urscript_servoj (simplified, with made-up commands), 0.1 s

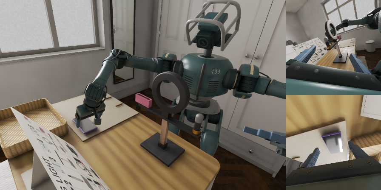R joints 111 42 -124 68 -88 97 -47, 529 -431 872, -18 -43 -89, 92 -38 0, 93. L joints 95 70 -105 93 11 67 -136, 460 212 1004, 4 -100 9, -84 -8 -53, 110. Torso joints 260. Base. Camera 995 42 1334, -82 -35 -45, -42 91 4
right: servoj([1.9346, 0.7260, -2.1685, 1.1893, -1.5403, 1.6892, -0.8174])
right: rq_move(39)
left: servoj([1.6607, 1.2278, -1.8394, 1.6318, 0.2001, 1.1609, -2.3784])
left: rq_move(0)
set_torso([0.260])
set_base([0.000, 0.000, 0.0000])

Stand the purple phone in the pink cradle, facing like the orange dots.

right: servoj([1.9250, 0.7264, -2.1688, 1.1889, -1.5419, 1.6805, -0.8121])
set_base([0.000, 0.000, -0.0001])
